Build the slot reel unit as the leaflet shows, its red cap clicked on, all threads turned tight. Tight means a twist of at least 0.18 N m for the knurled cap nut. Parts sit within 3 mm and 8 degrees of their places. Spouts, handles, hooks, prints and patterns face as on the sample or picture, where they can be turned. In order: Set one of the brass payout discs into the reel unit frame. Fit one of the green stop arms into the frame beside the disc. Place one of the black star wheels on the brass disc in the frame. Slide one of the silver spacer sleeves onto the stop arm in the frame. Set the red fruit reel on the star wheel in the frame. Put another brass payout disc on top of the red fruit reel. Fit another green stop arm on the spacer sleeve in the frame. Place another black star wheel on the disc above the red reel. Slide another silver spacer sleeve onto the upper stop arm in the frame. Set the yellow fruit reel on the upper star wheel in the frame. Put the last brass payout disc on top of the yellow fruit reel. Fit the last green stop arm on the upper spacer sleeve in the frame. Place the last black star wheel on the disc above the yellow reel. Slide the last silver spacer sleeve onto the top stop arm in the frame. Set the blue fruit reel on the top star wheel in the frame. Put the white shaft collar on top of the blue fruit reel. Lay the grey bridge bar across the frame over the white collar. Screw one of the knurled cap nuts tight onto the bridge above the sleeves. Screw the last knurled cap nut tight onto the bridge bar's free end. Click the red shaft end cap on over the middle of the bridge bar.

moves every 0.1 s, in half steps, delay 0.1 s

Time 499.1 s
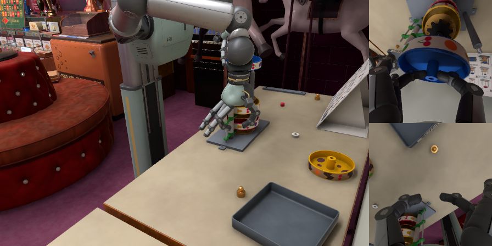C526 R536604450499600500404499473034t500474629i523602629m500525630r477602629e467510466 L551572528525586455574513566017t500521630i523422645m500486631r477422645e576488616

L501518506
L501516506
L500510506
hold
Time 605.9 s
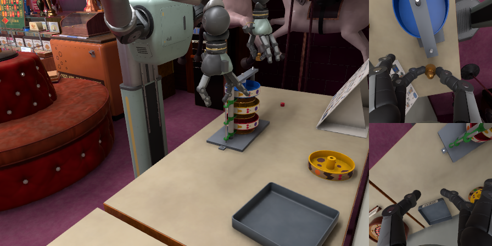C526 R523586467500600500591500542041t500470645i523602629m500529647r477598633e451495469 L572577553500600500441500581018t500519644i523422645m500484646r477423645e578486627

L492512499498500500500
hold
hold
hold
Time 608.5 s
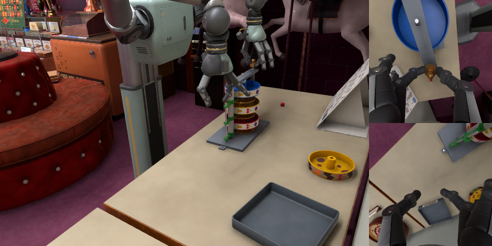C526 R523586466500600500591500542041t500470645i523602629m500529647r477598633e450495469 L566581548500600499441501581018t500519644i523422645m500484646r477423645e578489620

L500510504
L500508504
L500508502e499500494
L500498502e500502498
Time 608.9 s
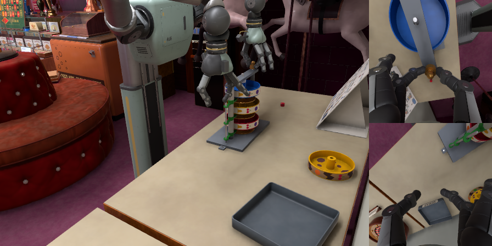C526 R523586467500600500591500542041t500470645i523602629m500529647r477598633e450495469 L566583548500600499441501581018t500519644i523422645m500484646r477423645e579490620

hold
hold
hold
hold
hold
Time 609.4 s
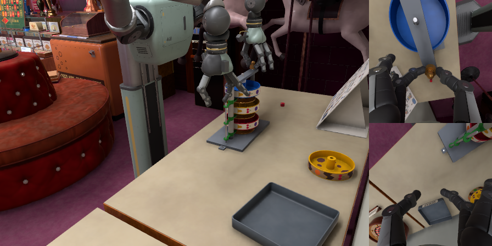C526 R523586467500600500591500542041t500470645i523602629m500529647r477598633e451496469 L566583548500600499441501581018t500519644i523422645m500484646r477423645e579490620

hold
L500500504500522500500t500482493m500527488
L498500504500558498500t500481492m500527487
L498498504500582498500
L498500504500588498500
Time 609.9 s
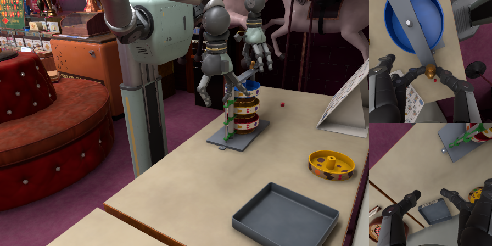C526 R523586467500600500591500542041t500470645i523602629m500529647r477598633e450496469 L566583548500600499459501591017t500519644i523422645m500484646r477423645e578489620

L498500504500590500500
L498498504500586500500
L500500504500588498500
L498500504498590498500
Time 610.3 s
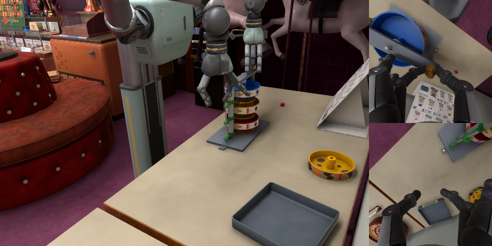C526 R523586467500600500591500542041t500470645i523602629m500529647r477598633e451496469 L566583549500600500523500597017t500519644i523422645m500484646r477423645e577487620

L498500504500588500500
L500500504500588500500
L500498504500586498500
L500498504500588498500
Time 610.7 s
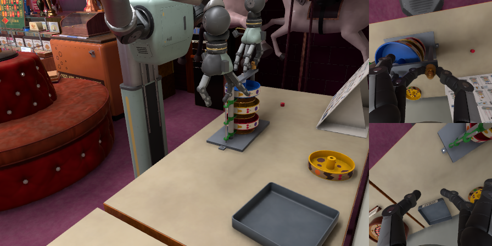C526 R523586467500600500591500542041t500470645i523602629m500529647r477598633e451496469 L566583549500600499579500561017t500519644i523422645m500484646r477423645e575485621

L500500504500588498500
L500500504500590500500
L500498504500590500500
L500498504498590498500
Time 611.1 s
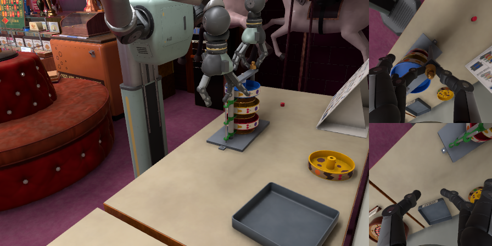C526 R523586467500600500591500542041t500470645i523602629m500529647r477598633e450496469 L566583549500600500600500499017t500519644i523422645m500484646r477423645e573482621

L500500504498588498500
L500500504500586498500
L500500502500590498500
L498500502500590498500
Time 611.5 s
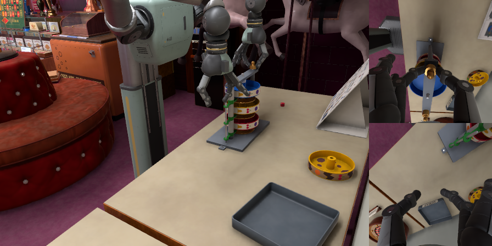C526 R523586466500600500591500542041t500470645i523602629m500529647r477598633e450496469 L567583549500600499578499437017t500519644i523422645m500484646r477423645e571480621

L500498502500586498500
L500500502500588500500
L498500502500588500500
L498498502500586498500
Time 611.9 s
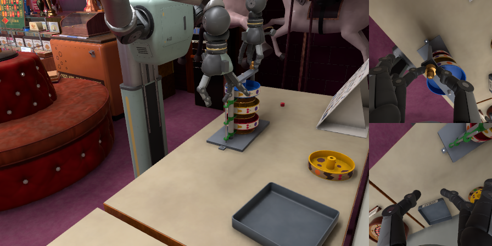C526 R523586466500600500591500542041t500470645i523602629m500529647r477598633e450496469 L567583549500600499521499402017t500519644i523422645m500484646r477423645e568477620

L498498502498588498500
L498500502498588498500
L498500502500588498500
L498498502500590498500
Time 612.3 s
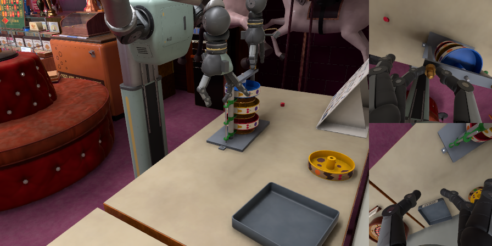C526 R523586466500600500591500542041t500470645i523602629m500529647r477598633e450496469 L567583548500600499457500410017t500519644i523422645m500484646r477423645e565474619

L498500502500588500500
L498500502500588500500
L498498502498588500500
L496498502498588498500
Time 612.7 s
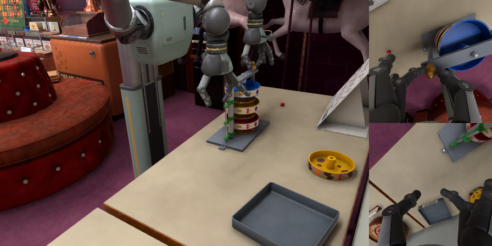C526 R523586466500600500591500542041t500470645i523602629m500529647r477598633e450496469 L567583548500600500410500457017t500519644i523422645m500484646r477423645e561471617

L496500502500588498500
L496500502500588500500
L498500504500586500500
L498500504498564500500
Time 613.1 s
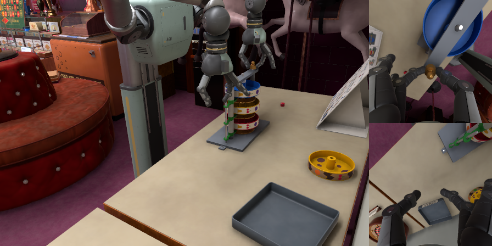C526 R523586467500600500591500542041t500470645i523602629m500529647r477598633e451496469 L566583548500600500402500522017t500519644i523422645m500484646r477423645e556469616

L498500502500528500500
hold
hold
L500498502t500482493m500526488
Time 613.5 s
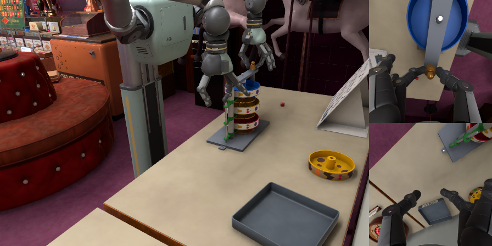C526 R523586467500600500591500542041t500470645i523602629m500529647r477598633e451496469 L566583548500600500413500550017t500519644i523422645m500484646r477423645e554468615

Lt500491497m500513495
Lt500501500m500501500
L498498502m500499500
L500498502498500500500
L502498504494500501500t500501500m500500499
L503500506492492505500m500499500
L503500508496454506500t500505500i500497499m500494500r500497499e544524522
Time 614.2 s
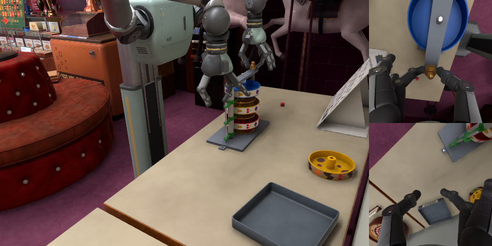C526 R523586466500600500591500542041t500470645i523602629m500529647r477598633e451496469 L566583548500600498413501549022t500521645i523422645m500482646r477423645e555468616

L501500506501412506500t500508499i500488494m500492500r500488493e564542521
L502500504503394506500t500507500i500486492m500494500r500486492
L502500504503392506500t500503500i500486492r500486492
L498498504502390504500i500487491r500485490
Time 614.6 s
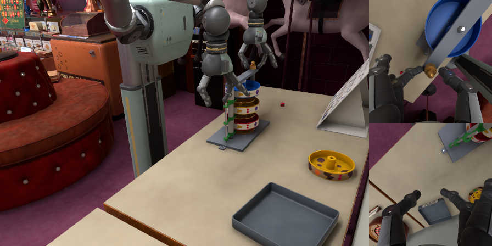C526 R523586467500600500591500542041t500470645i523602629m500529647r477598633e451496469 L567583549497600496400497496034t500527644i523413640m500475646r477414640e565474621

L496498504502390504500i500489492r500489492
L498498506503392506500r500493494
L500498504503390506500r500496497
L500500504504390504500i500497497
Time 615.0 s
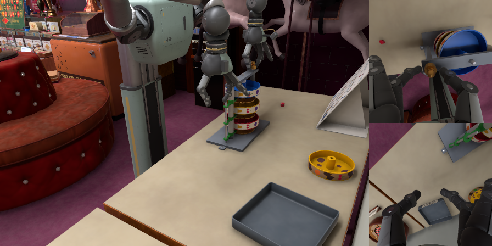C526 R522586467500600500591500542041t500470645i523602629m500529647r477598633e450496469 L566583549497600496436495424035t500528645i523400632m500475646r477400631e571479623

L498500504504390504500e516518497
L498498504503390506500i500498498
L498498504501392506500i500497497
L498500502502390504500e514520497
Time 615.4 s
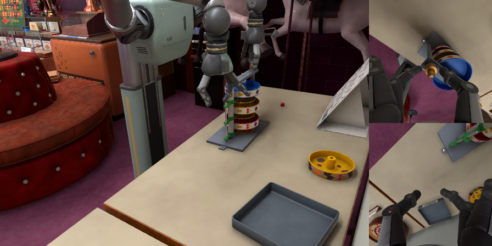C526 R523586466500600500591500542041t500470645i523602629m500529647r477598633e451495469 L566583549498600496514496401035t500528645i523400632m500475646r477397629e575484624

L498500502503388506500
L498500502503388506500
L498498502504392504500e510518495
L498498502503390506500e502508494
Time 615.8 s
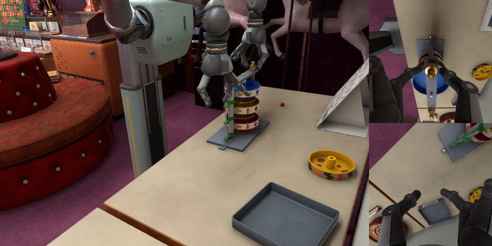C526 R523586467500600500591500542041t500470645i523602629m500529647r477598633e450496469 L566583549498600496583500444035t500528645i523400631m500475646r477397629e579488624

L498498502503392506500
L498498502502390504500e510516495
L500500502502388504500
L502500502503388506500
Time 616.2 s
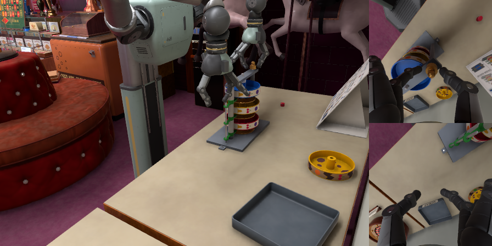C526 R523586467500600500591500542041t500470645i523602629m500529647r477598633e450496469 L566583549498600496597503523035t500528645i523400631m500475646r477397629e580491623

L500500502503392506500e500504496
L500498500502392504500e494492498
L498496502502392504500
L498498504503390506500e504506498
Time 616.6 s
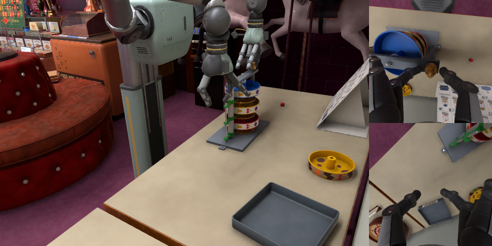C526 R523586466500600500591500542041t500470645i523602629m500529647r477598633e450496469 L566583548498600496547505588035t500528645i523400631m500475646r477397629e581492623

L502500504503388506500e500502498
L502500502501390506500e496496498
L500498502501398506500
L500498504502436502500
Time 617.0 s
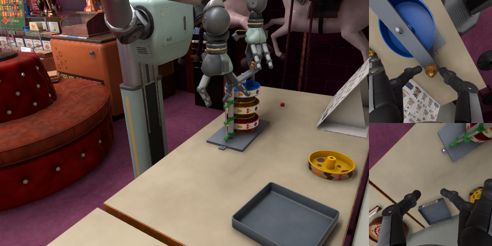C526 R523586466500600500591500542041t500470645i523602629m500529647r477598633e450496469 L566584548498600496466503594035t500528645i523400631m500475646r477397629e582493623

L500498504500480500500
Le496496498
L498500502500500500500
hold
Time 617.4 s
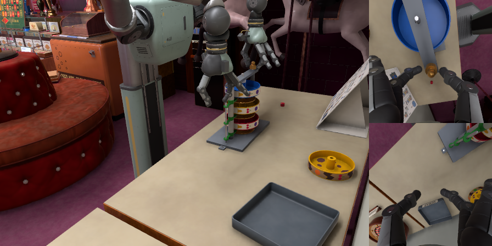C526 R523586467500600500591500542041t500470645i523602629m500529647r477598633e450496469 L567583548498600496441502581035t500528645i523400631m500475646r477397629e582493623

hold
L498498504500504500500t500499500i500497498m500501500
L498498504500508500500t500496500m500504500
hold
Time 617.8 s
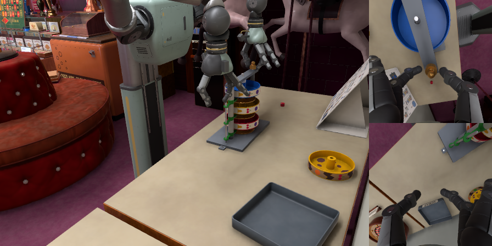C526 R523586466500600500591500542041t500470645i523602629m500529647r477598633e450496469 L566583548498600496441502581035t500528645i523399631m500475646r477397629e582493623

L498498502t500496500m500504500
Lt500496500m500504500
L498498502500508500500t500496500m500504500
L498500504498546498500t500496500m500504500
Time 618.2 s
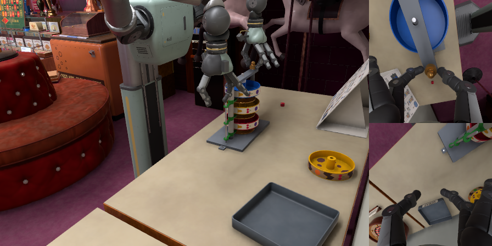C526 R523586467500600500591500542041t500470645i523602629m500529647r477598633e450496469 L566583548498600496444502582027t500524645i523398629m500479646r477397629e582493623

L498500504496588496500t500496500m500504500e492486499
L500498502496606496500t500501500m500504500
L500498502496610496500t500499500m500501500e486480497
L500498502496610496500t500493497i500502502m500510496r500501501
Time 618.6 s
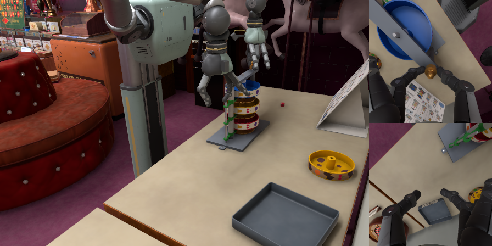C526 R523586467500600500591500542041t500470645i523602629m500529647r477598633e450495469 L566583548497600496495504600021t500522645i523397629m500482647r477397629e580490623

L498498504496608496500t500485495i500506505m500520491r500504504
L498498504497608494500t500480492m500527487r500507506e484480497
L498498504497610494500i500506505m500525488r500507506
L498498502496608496500i500506505m500525488r500506505e482480497
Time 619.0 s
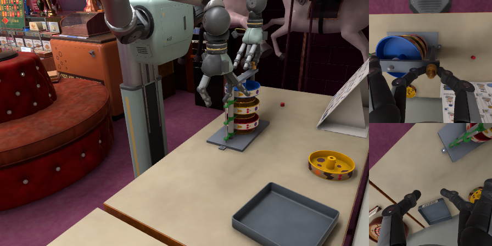C526 R523586467500600500591500542041t500470645i523602629m500529647r477598633e451496469 L566584549497600496571504570017t500521644i523402633m500485646r477401632e577486623

L498498502496610496500t500481492i500506505r500507505
L498498502496610496500i500507505r500506504
L498498502496612496500e482480497
L496498502494610496500r500505503
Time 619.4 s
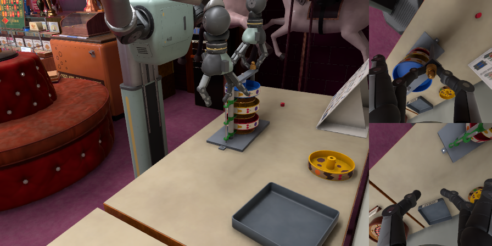C526 R523586467500600500591500542041t500470645i523602629m500529647r477598633e450496469 L566584549497600497600503496017t500520644i523408638m500485645r477409639e573482623

L496496500495608494500i500503502r500505503
L496498500497608494500i500504502r500506503e477478490
L496498500496610496500
L496496500496610496500r500504502e494496496
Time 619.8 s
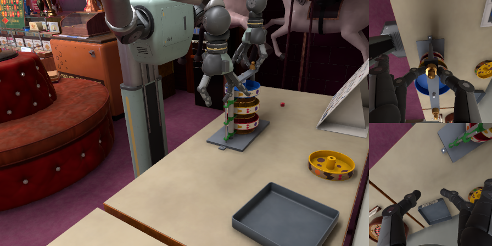C526 R523586467500600500591500542041t500470645i523602629m500529647r477598633e450496469 L566584549498600496564499423017t500520644i523413641m500486645r477415642e569477622

L496496500496610496500i500503502r500505502
L494496500494612496500i500504502e504504498
L494496500494610496500e506506499
L494496501494608496500e506506499
